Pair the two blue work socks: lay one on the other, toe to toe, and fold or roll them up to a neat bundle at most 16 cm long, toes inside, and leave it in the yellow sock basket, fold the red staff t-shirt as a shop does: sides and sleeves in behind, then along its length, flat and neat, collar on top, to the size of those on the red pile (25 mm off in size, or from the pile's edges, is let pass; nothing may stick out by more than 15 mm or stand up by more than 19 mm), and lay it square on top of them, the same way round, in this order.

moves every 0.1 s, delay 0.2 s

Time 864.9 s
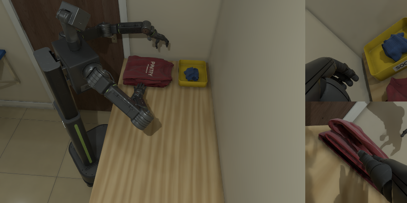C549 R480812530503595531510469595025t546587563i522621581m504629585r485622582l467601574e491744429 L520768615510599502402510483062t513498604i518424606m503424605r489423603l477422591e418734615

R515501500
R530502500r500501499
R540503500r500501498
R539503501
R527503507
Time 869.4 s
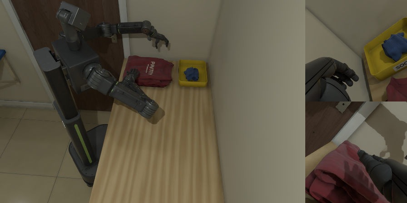C549 R466799555505594534513466593025t546587563i522621581m504628586r485622581l467602574e497753454 L520768615510599502402510483062t513498604i518424606m503424605r489423603l477422591e418734615

R483504527e500513535
R477506535e497517543
R478507533
R484511522
R491516510
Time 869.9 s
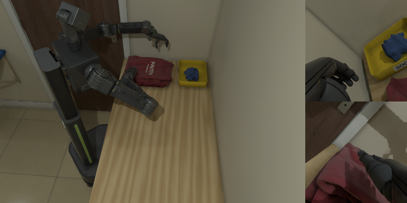C549 R460801565505594534513466593025t546587563i522621581m504628586r485622581l467602574e496758466 L520768615510599502402510483062t513498604i518424606m503424605r489423603l477422591e418734615

R497521501
R499524498
R499522498
R499518497
R499510495
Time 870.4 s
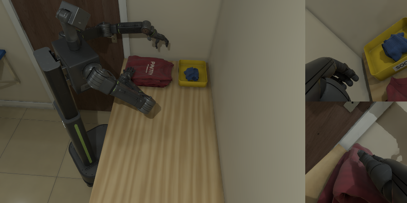C549 R458809568505594534513466593025t546587563i522621581m504628586r485622581l467602574e493764468 L520768615510599502402510483062t513498604i518424606m503424605r489423603l477422591e418734615

R499505491l500499500 L499499499
R498501487
R498500485
R498500486l500503495
R499498488l499504494e503495492
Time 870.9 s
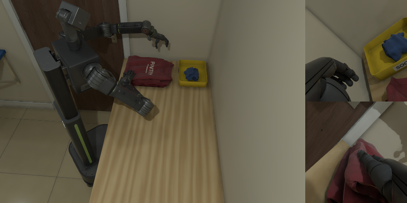C549 R458813565505594534513465593025t546587563i522621581m504628586r485623581l467600575e491765464 L520768615510599502402510483062t513498604i518424606m503424605r489423603l477422591e418734615

R499491493l499504494
R499482496l499503495
R499475499l500500499
R501474500
R509481502
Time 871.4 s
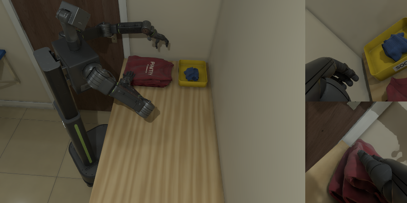C549 R458809561505594534513466593025t546587563i522621581m504628586r485623581l467603572e493762462 L520768615510599502402510483062t513498604i518424606m503424605r489423603l477422591e418734615

R521490504l500499500
R535497507l500502497
R546500509e514478498
R545500509l499503496e513479499
R538501507e510483500
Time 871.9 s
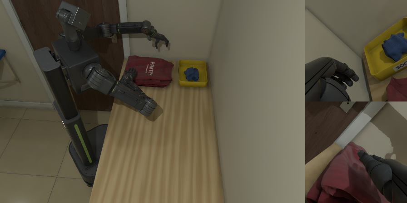C549 R466804563505594534513466593025t546587563i522621581m504628586r485623581l467600575e497756461 L520768615510599502402510483062t513498604i518424606m503424605r489423603l477422591e418734615

R523505504
R510510501
R502516499
R500519498
R499519498
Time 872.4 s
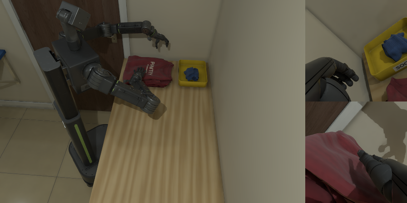C549 R478806565505594534513466593025t546587563i522621581m504628586r485623581l467601574e499753461 L520768615510599502402510483062t513498604i518424606m503424605r489423603l477422591e418734615

R499515497
R498509495
R498504492
R498501488
R498500485
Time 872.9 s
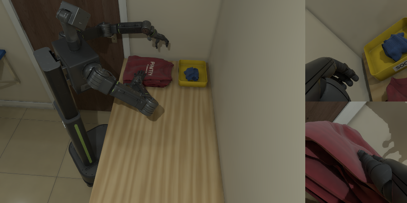C549 R478812564505594534513466593025t546587563i522621581m504628586r485623581l467601574e497756459 L520768615510599502402510483062t513498604i518424606m503424605r489423603l477422591e418734615

R498500486l500502497
R498499488l500503496
R499494493
R499487496l499503496
R499481499l500500498
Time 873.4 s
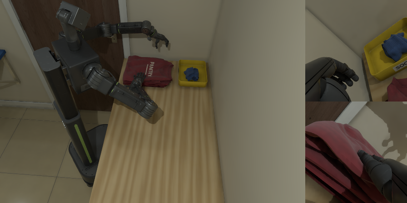C549 R477812559505594534513465593025t546587563i522621581m504628586r485623581l467602574e496756454 L520768615510599502402510483062t513498604i518424606m503424605r489423603l477422591e418734615

R499478499l500499500
R499483500
Rl499502497e505492502
hold
hold
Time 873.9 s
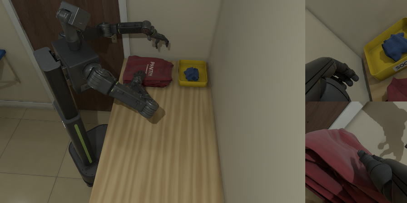C549 R477806558505594534513466593025t546587563i522621581m504628586r485623581l467600575e498752454 L520768615510599502402510483062t513498604i518424606m503424605r489423603l477422591e418734615

hold
hold
R510497500
R521495501
R533494501
R539493502
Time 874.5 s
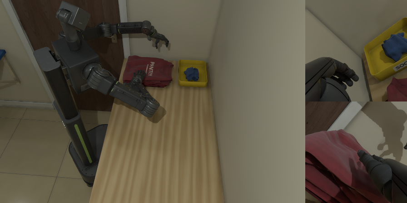C549 R479805558505594534513466593025t546587563i522621581m504628586r485623581l467601574e499750454 L520768615510599502402510483062t513498604i518424606m503424605r489423603l477422591e418734615

R539492501
R535492502
R523494501
hold
hold
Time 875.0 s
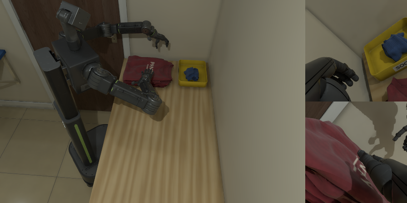C549 R495802559505594534513466593025t546587563i522621581m504628586r485623581l467601574e503742454 L520768615510599502402510483062t513498604i518424606m503424605r489423603l477422591e418734615

hold
hold
R507489500497500500500
R516478500494499501500
R526467500490498502500e519440518
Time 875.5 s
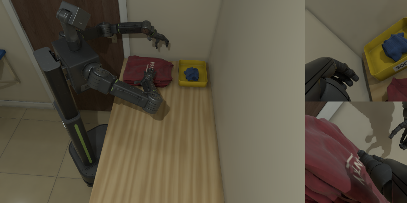C549 R497801559505594533513466593025t546587563i522621581m504628586r485623581l467601574e503741454 L520768615510599502402510483062t513498604i518424606m503424605r489423603l477422591e418734615

R531462500488498502500
R534464500487498502500
R533471500487498501500e506424536
R534482500487498501500e500431542
R534491502487499500500e497450542
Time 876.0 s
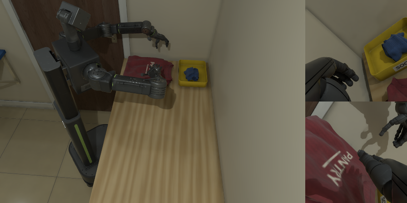C549 R510788559501599516510484598025t546587563i522621581m504628586r485623581l467601574e509714463 L520768615510599502402510483062t513498604i518424606m503424605r489423603l477422591e418734615

R534497505487499500500e498480531
R530501506488499500500
R525503506489498501500
R520504504491498501500e503525511
R512502503494498501500
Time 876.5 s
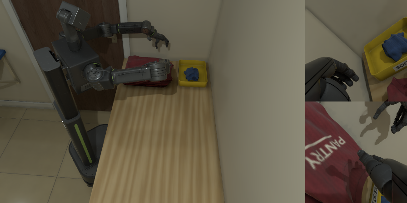C549 R523787561500600500509500600025t546587563i522621581m504628586r485623581l467601574e509705474 L520768615510599502402510483062t513498604i518424606m503424605r489423603l477422591e418734615

R505501501
hold
hold
hold
L498499500
R498499502 L497499502 B500500498
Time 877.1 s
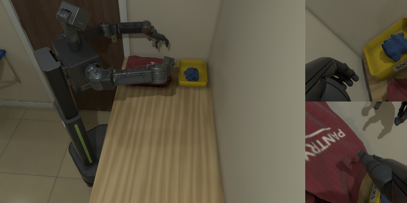C549 R527788561500600495507505600025t546587563i522621581m504628586r485623581l467601574e509710476 L520768615510599502402510483062t513498604i518424606m503424605r489423603l477422591e418734615

R497499506500499500500 L494499506500499499500 B500500495
R495499510500498500500 L491499510500498500500 B499499491
R493499515500497500500 L487499514500497500500 B499499488
R491499518501497500500 L485499517500496500500 B499499485
R490499522501496500500 L482499521500495500500 B499499482
R488500525500495500500 L480500524500495500500 B499499480
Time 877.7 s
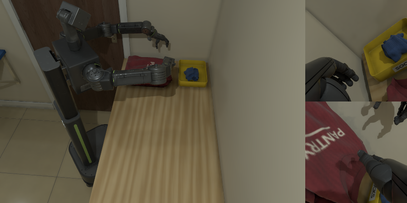C549 R527788561499600495507505600025t546587563i522621581m504628586r485623581l467601574e508711475 L521768614510599502402510484062t513498604i518424606m503424605r489423603l477422591e418734616

R488499527500495500500 L478499526500495500500e481498514 B499499479
R487499529500494499500 L478500527500495500500 B499498479
R487499529500494499500e496505528 L478499527500494500500 B499498478
R488499527501495500500 L478499526500494500500 B499499479
R489499526501495500500 L479499525500495500500 B499499480
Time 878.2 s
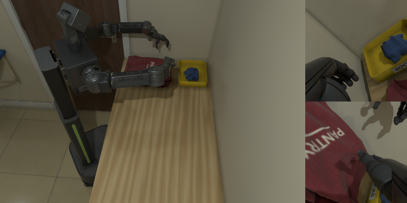C549 R527788560499600494508506600025t546587563i522621581m504628586r485623581l467601574e505713474 L521768614510599502402511484062t513498604i518424606m503424605r489423603l477422591e419734619

R489499524501496500500 L480499523500495500500 B499499482
R491500521500496500500 L483499520500496500500 B499499485
R492499517500497500500 L486499516500497500500 B499499488
R494499513500497499500 L489500512500498500500 B499499491
R496499508 L493500508 B500500494
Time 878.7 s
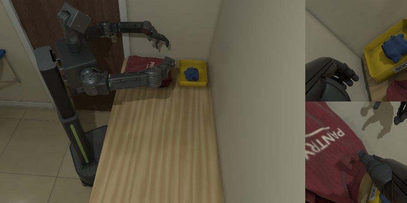C549 R527788561499600495508505600025t546587563i522621581m504628586r485623581l467601574e502716475 L521768614511599502402511483062t513498604i518424606m503424605r489423603l477422591e419734621

L496499504500499500500
L498499502
hold
hold
hold
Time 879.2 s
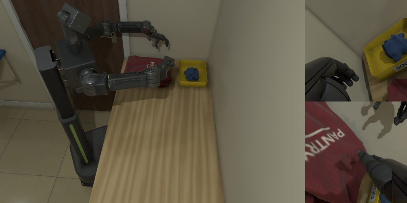C549 R527788562500600495507505600025t546587563i522621581m504628586r485623581l467601574e501716476 L520768615511599502402511483062t513498604i518424606m503424605r489423603l477422591e418734621

Rt504498501i500498502
Rt517482510i499492508m500494505r500499500
Rt518458526i497480517m500483513r501489510l502500500
Rt498435537i496473519m500472516r503481515l505494506
Rt461423533i497480513m500470513r503475515l508490509
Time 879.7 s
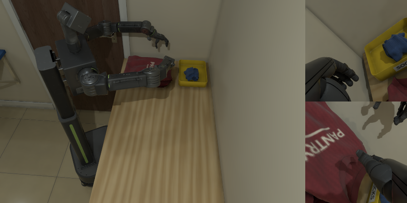C549 R527788562500600495507505600029t556579568i522616587m504625589r486621583l467601574e501716476 L520768615511599502402511483062t513498604i518424606m503424605r489423603l477422591e418734622

Rt450439518m500482507r503480510l507490509
Rt465466504i499494503m500488503l505493505
Rt483484497m500495501r501494502l502497502
Rt493494498
Rt495500500i500496501m500498500 Lt500499500
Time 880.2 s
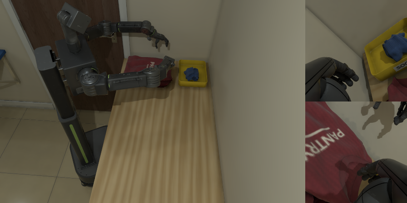C549 R527788562500600495507505600081t517493604i518590604m504591605r490592602l476588585e501716476 L520768615511599502402511483062t513498604i518424606m503424605r489423603l477422591e418734621

R499500499t497508501i500491501m500493500r500493500l501496502 L500501499500498500500t500494500i500504500m500505500r500504500l500505501
Rt499514501i500487501m500488500r500488500l501491505 L502504499500494500500
R499502498t500511500i500487500m500488500r500489500 L505508500500490501500t500495500i500504500m500505500r500504500l500505501
R499502498499500500500i500488500m500488500r500489500 L507512500500487501500t500495500i500504500m500505500r500504500l500504500
R499503498t500504500i500495500m500488500r500489500l500493502 L508514499500485501500i500504500r500505500
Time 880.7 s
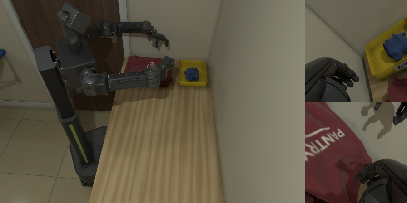C549 R527788562500600495507505600068t512499605i518578605m504581605r490581602l477582589e501717476 L521769616510599502403511479053t513493604i518427606m503428605r489427603l477427592e419735621

R499503498t500504499i500495500m500495500r500496500l500490502 L508515500500483501500i500501500m500501500
R499503498m500495500r500495500l500492501 L508515500500482501500t500488499i500506500m500503500
R499503498t500502500i500499500m500499500 L508515500500482500500t500497500i500502500m500502500
R499503498499500500500t500505500i500496500m500496500 L507515500500483500500t500502500m500501500
R499504499t500500499i500499500m500499500 L507515500500484500500m500499500
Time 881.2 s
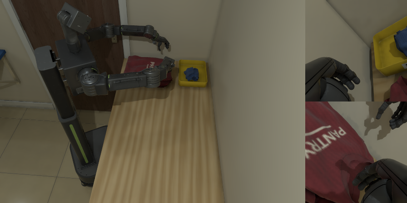C549 R527790561500600494507506600049t513507605i518568605m504569605r490570602l477570592e501717476 L524775616508600503410509457039t513485604i518433606m503433605r489432603l477430592e425738616

R498504499t500502500 L507515501501484500500
R498504499t500506500i500498500m500499500 L507515501501483500500
R498505499499500500500t500502500i500501500m500501500 L506515501501483500500
R499505499 L506515501501484500500
R499504500 L505513501501486500500
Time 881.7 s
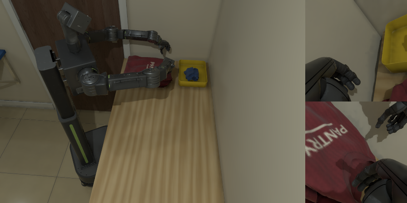C549 R527792561500600493507507599042t513512605i518566605m504567605r490569602l477570592e501718477 L528782617506600505423508436044t513489604i518433606m503432605r489432603l477430592e431741609

R499503500 L504512500500488500500
L502508500500491499500
hold
R498500499
L499500499501499500500
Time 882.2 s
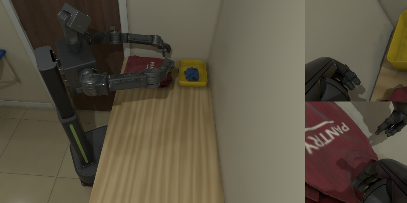C549 R527794561500600492507508599044t512511605i518567605m504568605r490569602l477570592e501720478 L530788618506600506437509423044t513489604i518433606m503432605r489432603l477430592e436742604

hold
R499499499
L499499500500500500500
hold
R499498499
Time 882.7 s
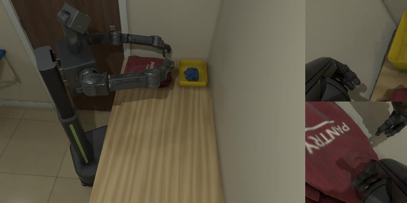C549 R527794561500600492507508599045t512511605i518567605m504568605r490569602l477570592e501720478 L530788618505600507437509423044t513489604i518433606m503432605r489432603l477430592e436742603

R499498498
hold
hold
hold
R499500499
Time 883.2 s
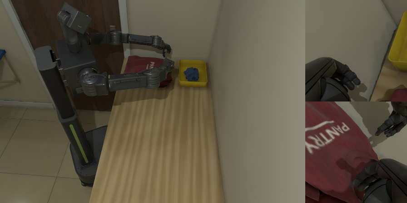C549 R527793561500600492507508599045t512511605i518567605m504568605r490569602l477570592e501719477 L530788618506600507437509423044t513489604i518433606m503432605r489432603l477430592e436742603

R498505499503500500500
R497510499507500500500
R497514499511500499500
R497517498511500499500
R497516498509500499500
R498514498507500499500
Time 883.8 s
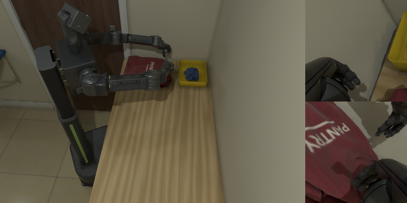C549 R526797561500600500507500600045t512511605i518567605m504568605r490568602l477570592e501724474 L530788618506600507437509423044t513489604i518433606m503432605r489432603l477430592e436742603

R498512499505500499500 L498499499
R499511500504500500500
R499509500503500500500
R499508499502500500500
hold
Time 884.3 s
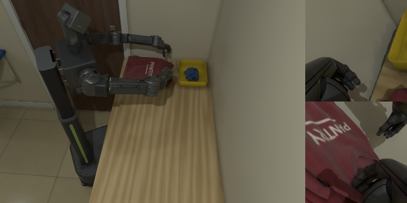C549 R526803561500600509507491599045t512511605i518567605m504568605r490568602l477570592e500731471 L530788618506600507437509423044t513489604i518433606m503432605r489432603l477430592e436742603

hold
Rm499500500
hold
hold
hold
R499501501t500504500i500496500m500496500r500496500l500496500
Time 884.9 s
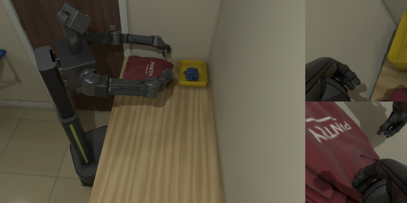C549 R526804561501599511507489599045t512511605i518567605m503568605r490568602l477570592e500732471 L530788618506600507437509423044t513489604i518433606m503432605r489432603l477430592e436742603

R499501503t500509500i500495500m500495500r500491500l500495500
R499501505t500505500i500495500m500495500r500495500l500495500
R499501505t500505500i500495500m500495500r500495500l500495500
Rt501500500i500495500m500495500r500496500l500495500
Rt501501500i500495500m500495500
Rt501507499i500498499m500499499r500497500l500497500
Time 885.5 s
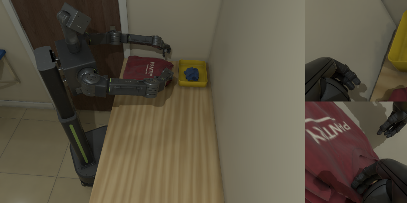C549 R526804563501599510507490599039t512510605i518561605m503562605r490559602l477561592e500732473 L530788618506600507437509423044t513489604i518433606m503432605r489432603l477430592e436742603

Rt501512498i500497499m500499499r500498500l500497500
hold
Rt501511499
R499501500t500506500i500495500m500497500r500498500l500498500
R499501501t500500501i500497501m500497501r500495500l500496500
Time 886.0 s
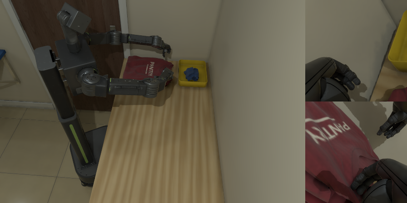C549 R526804563501599511507489599027t513521603i518560605m503560604r490557602l477558592e500732473 L530788618506600507437509423044t513489604i518433606m503432605r489432603l477430592e436742603

R499501504500500500500t500501501i500497501m500497501r500494500l500495500
R499501505t500502501i500496500m500496501r500494500l500495500
Ri500494500m500495500r500494500l500495500
Rt500505500i500495500m500495500r500494500l500495500
Rt500505500i500495500m500495500r500494500l500495500
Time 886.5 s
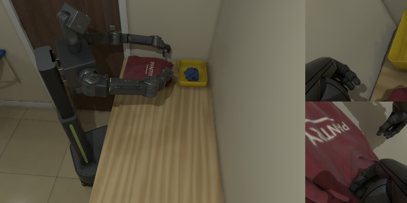C549 R526804565501599511507489599019t513523605i518554605m503555605r490549603l477552592e499733474 L530788618506600507437509423044t513489604i518433606m503432605r489432603l477430592e436742603

Rt500505500i500494500m500495500r500494499l500495500
Rt500505500i500494500m500495500r500494499l500495500
Rt499506500i500493500m500494500r500494500l501495500
Rt499506500i500498499m500494500l501495500
Rt500506500m500494500
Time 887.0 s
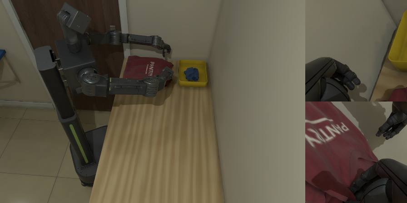C549 R527804565501599511507489599008t513529605i518550607m503549606r490540602l476544592e499733475 L530788618506600507437509423044t513489604i518433606m503432605r489432603l477430592e436742603

Rt500507500m500493499l500497500
Rt500508499m500498499
Rt500508499i500498500m500497499r500502500l500501500
Rt501511496i500494499m501495498
Rt502519492i499488496m501491497r500501500l500501500
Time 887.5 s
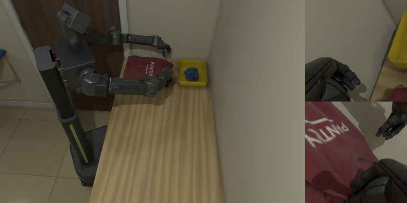C549 R526804565501599511507489599002t513534606i518550606m503547606r490538603l477540592e499733475 L530788618506600507437509423044t513489604i518433606m503432605r489432603l477430592e436742603

Rt503527488i499484494m501488495r500499500l500499500
hold
hold
hold
R498499499e500496503
R498495499
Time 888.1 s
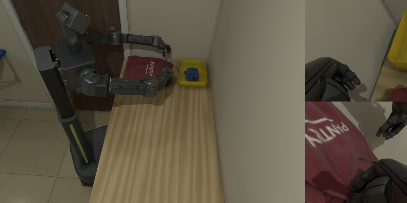C549 R527804565501599511507489599000t513536605i518549606m503545606r490538602l477540592e499733474 L530788618506600507437509423044t513489604i518433606m503432605r489432603l477430592e436742603

R498491498
R498489498
R498488495
R499490491m501491496
R499493487
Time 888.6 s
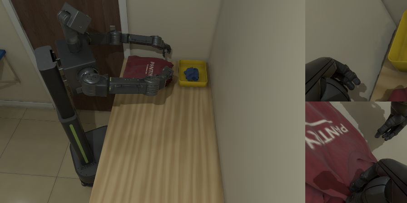C549 R526801565501599511507489599000t513536605i519549606m503544606r490538602l477540592e500729474 L530788618506600507437509423044t513489604i518433606m503432605r489432603l477430592e436742603

R499495485
R499497486
R499498488
R499500489
R498500490
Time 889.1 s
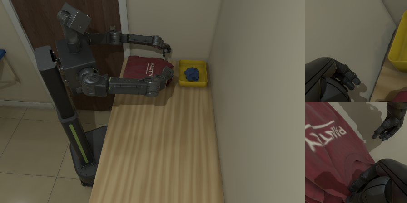C549 R527799560501599511507489599000t514536605i519549606m504544606r490538602l477540592e501727468 L530788618506600507437509423044t513489604i518433606m503432605r489432603l477430592e436742603

R498501491
R499500493
R499500495
hold
hold
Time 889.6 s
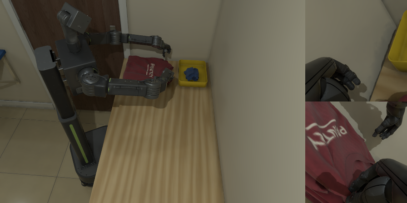C549 R527799556501599511507489599000t514536605i519549606m504544606r490538602l477540592e501727465 L530788618506600507437509423044t513489604i518433606m503432605r489432603l477430592e436742603

hold
R498502499
R498505499
R499508498
R499508498
R499506498
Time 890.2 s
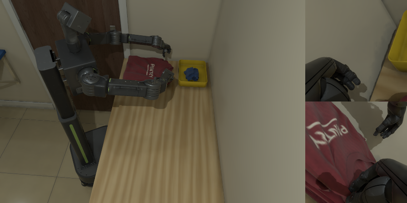C549 R526801556501599511507489599000t514536605i519549606m504544606r490538602l477540592e501728465 L530788618506600507437509423044t513489604i518433606m503432605r489432603l477430592e436742603

hold
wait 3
R499499498
Rt501518492i498490496m500496497r499504500l499504501
R498499497t500499498i499502499m499508499r498516502l497513502
R498498496t499482499i499512499m499518500r499522500l499522500
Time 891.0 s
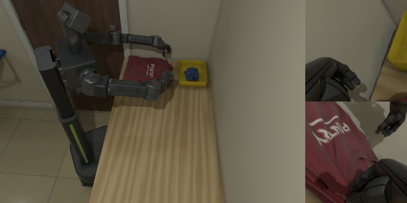C549 R526803555501599511507489599000t514536605i519549606m504544606r490538602l477540592e501729465 L530788618506600507437509423044t513489604i518433606m503432605r489432603l477430592e436742603

R498495496t499478499i500514499m500515499r500517500l501518500
R498492497t499479500i500513500m500513500r502508498l502511499
R498488498t500490500i500506500m500505500r501506499l501507499
R498484498t500497500i500501500m500503500l501504499e502487499
R497480497500501500500e503483499
